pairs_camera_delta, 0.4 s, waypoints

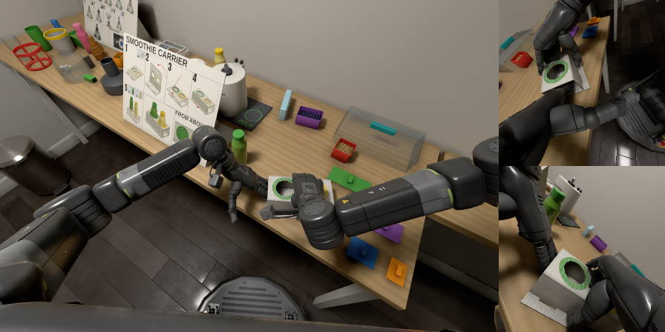R 132 84 638, 2 37 93, 7 -93 37, 60, tips 15 1 122, 16 109 123, 6 44 71, -9 41 63, -21 39 57. L -24 105 658, -17 74 65, -98 -6 -19, 96, tips 112 -17 71, 26 -142 99, 8 -158 96, -15 -148 93, -23 -33 62. Base. Camera 607, 0 -57 -82

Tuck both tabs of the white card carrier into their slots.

R: position x=+0 y=+11 z=+0 rotation rx=-0.5 ry=+0.2 rz=+0.0 grip=-15 thumb thumb_x=+1 thumb_y=+4 thumb_z=+0 index index_x=+0 index_y=-13 index_z=+4 middle middle_x=+0 middle_y=+0 middle_z=+1 ring ring_x=+0 ring_y=+0 ring_z=+0 little little_x=+0 little_y=+0 little_z=+1 | L: position x=-5 y=+7 z=+6 rotation rx=-1.4 ry=-3.1 rz=+2.1 thumb thumb_x=+0 thumb_y=+0 thumb_z=+0 index index_x=+0 index_y=-2 index_z=-3 middle middle_x=+0 middle_y=+3 middle_z=+3 ring ring_x=-5 ring_y=+6 ring_z=+8 little little_x=+0 little_y=+0 little_z=+1 | base forward=+0 left=+0 turn_left=+0.0
